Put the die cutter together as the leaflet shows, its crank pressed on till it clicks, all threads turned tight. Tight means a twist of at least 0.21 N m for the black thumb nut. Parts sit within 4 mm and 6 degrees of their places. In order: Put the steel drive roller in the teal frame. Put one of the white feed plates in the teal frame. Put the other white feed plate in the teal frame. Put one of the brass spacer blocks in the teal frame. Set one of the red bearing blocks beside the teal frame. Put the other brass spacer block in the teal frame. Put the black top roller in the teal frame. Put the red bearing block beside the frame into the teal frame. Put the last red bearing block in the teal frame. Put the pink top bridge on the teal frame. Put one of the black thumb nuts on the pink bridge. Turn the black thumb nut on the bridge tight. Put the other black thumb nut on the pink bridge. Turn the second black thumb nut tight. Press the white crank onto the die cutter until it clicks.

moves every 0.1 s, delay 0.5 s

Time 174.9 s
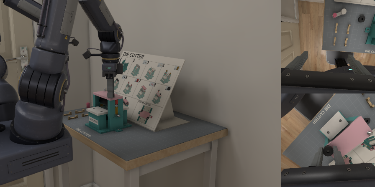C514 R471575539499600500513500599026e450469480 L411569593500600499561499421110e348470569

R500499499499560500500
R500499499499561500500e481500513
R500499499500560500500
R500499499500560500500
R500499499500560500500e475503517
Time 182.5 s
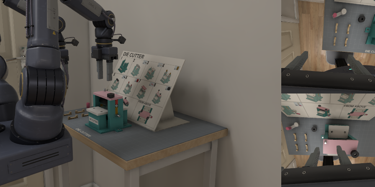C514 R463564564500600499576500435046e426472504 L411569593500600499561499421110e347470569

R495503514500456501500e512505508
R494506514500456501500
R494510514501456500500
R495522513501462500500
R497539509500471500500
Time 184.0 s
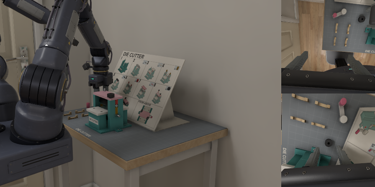C514 R457596582500600499552501585046e441486525 L411569593500600499561499421110e347470569

hold
R500505499
R500511499
R500513499
R500510500
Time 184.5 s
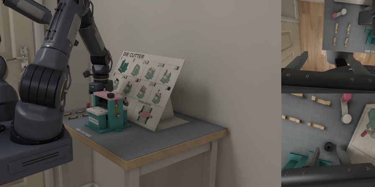C514 R457602582500600500552500585046e442489528 L411569593500600499561499421110e347470569

R500505500
hold
hold
R500500498500500500473
hold
hold
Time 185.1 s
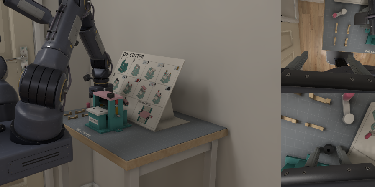C514 R457607582500600499552500585046e443491531 L411569593500600499561499421110e347470569

R500499499
hold
hold
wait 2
R500490499
R500479499500500500490
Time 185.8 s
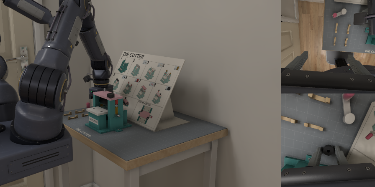C514 R457607582500600499552500585029e443492531 L411569593500600499561499421110e347470569

R500462499e495483483
R500449499500499500500e494478477
R500439499500497500500e496476471
R501437496500492500500e500479469
R503442491500479500500e505481468
R504451486500466500500
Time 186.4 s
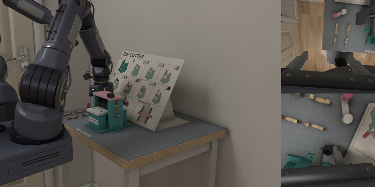C514 R457603582500600500552500585027e443490529 L411569593500600499561499421110e347470569

R505466484500458500500
R505479483499454500500
R505490482499453500500
R505495482500453500500
R505500482500453500500e512497483
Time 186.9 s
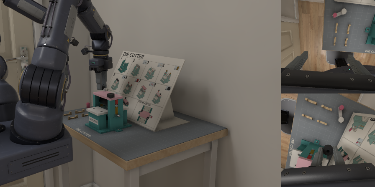C514 R458574581500600500539500592027e442478514 L410569593500600499561499421110e347470569

R505503483500453500500e511498486
R504507484500457500500
R504511487500464500500
R502514491500477500500
R501513495500489500500
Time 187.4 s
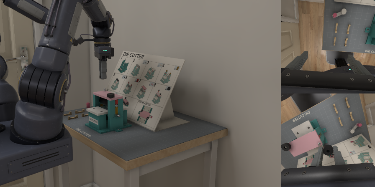C514 R460564573500600500461500592027e450474502 L411569593500600499561499421110e347470569

R500508498
hold
hold
hold
R499500499
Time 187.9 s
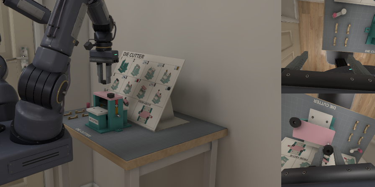C514 R463568566501600500412501548027e455474497 L411569593500600499561499421110e347470569

R499502500
R499504501
R500505501
R500506500
R500506499
R499504499
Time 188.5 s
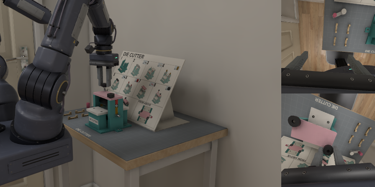C514 R463571566501600500411501545027e456474497 L411569593500600499561499421110e347470569

hold
R500499499
hold
hold
hold
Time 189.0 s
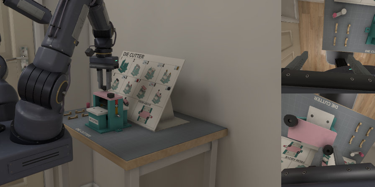C514 R463574566501600500411501545027e456475499 L411569593500600499561499421110e347470569

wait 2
R500500499501524499500
R500500499501549499500
R500500499500563499500
R500500499500562500500e481497506
R500500498501563499500
R500500498500562499500
R499500499500562500500
R499500499501562499500e480499508
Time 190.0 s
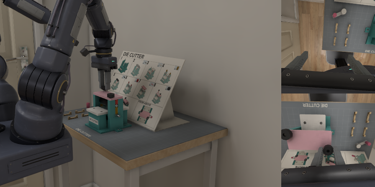C514 R463574566501600500439501579027e454474499 L411569593500600499561499421110e347470569

R499500499500562499500
R499500499501563499500
R499500499501564499500e477501509
R499500499501562500500
R499500499501562499500
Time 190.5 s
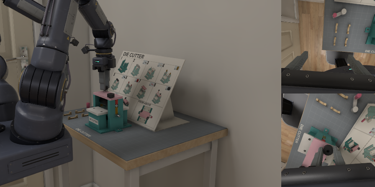C514 R463574566501600499544500590027e445473502 L411569593500600499561499421110e347470569

R499500499500562499500e475505511
R499500499500563499500
R499500499500564499500
R499500500500562499500e473509513
R500500500500561499500
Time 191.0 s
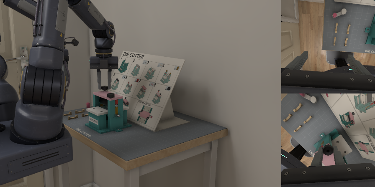C514 R462574566500600499600500499027e434473506 L411569593500600499561499421110e347470569

R500500500500563499500
R500500500500562499500e472515515
R500500500500564499500
R500500499500562499500
R500500499500562499500
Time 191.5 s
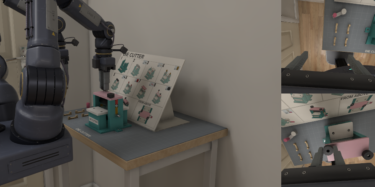C514 R462574566499600499542500409027e422476512 L411569593500600499561499421110e347470569

R500500499500553499517e479518514
R500500499500513499500
R500500498500467500500
R500500498500442500500e521483487
R501499498500437500500
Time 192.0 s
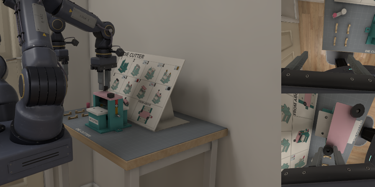C514 R462574566499600500437500422027e408483519 L411569593500600499561499421110e347470569

R500499499500438500500
R500499499500437500500e525486487
R500499499500437500500
R500500498499437500500
R500499499500437501500
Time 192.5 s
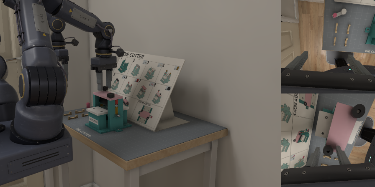C514 R462574566500600500455500411044e408484519 L411569593500600499561499421110e347470569

R500499499500437501500e525493489
R500499499500438500500
R499500498499437500500
R500499498499438500500
R501499499500437501500e521498492
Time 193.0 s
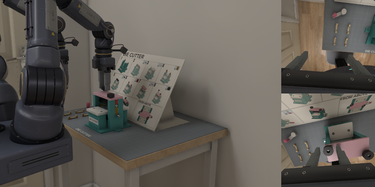C514 R462574566500600499562499421044e421476512 L411569593500600499561499421110e347470569

R500499499500437501500
R499500499500438500500
R500500499500438500500
R500500499500437500500
R500499499500438501500e517501495
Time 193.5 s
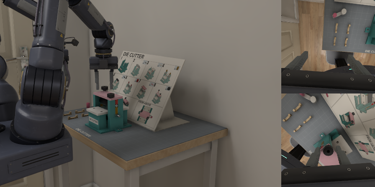C514 R462574566501600498598499521044e434473507 L411569593500600499561499421110e347470569

R499499499500437500500
R499499499500438500500
R500500499499439500475
R500499499499438500500
R500499499500442501500
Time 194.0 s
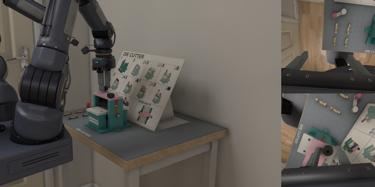C514 R462574566501600500524500597044e445473502 L411569593500600499561499421110e347470569

R500499498500463501500e508502497
R500500498500485500500
hold
hold
hold
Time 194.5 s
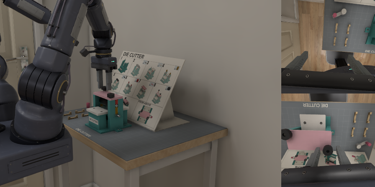C514 R462574566501600500423501564044e454475500 L411569593500600499561499421110e347470569

hold
R499500499500525500500
R499500498500550500500
R499500499500563499500
R499500499500562499500e481497506
R499500499501563499500
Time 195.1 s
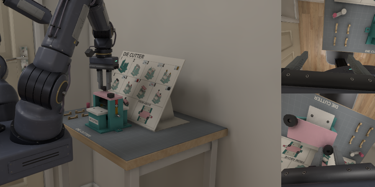C514 R463574566501600500411501545027e456475499 L411569593500600499561499421110e347470569

R499500499500562499500
R499500499500563500500e480498508
R499500499501563500500
R499500499501562499500
R499500499501561499500
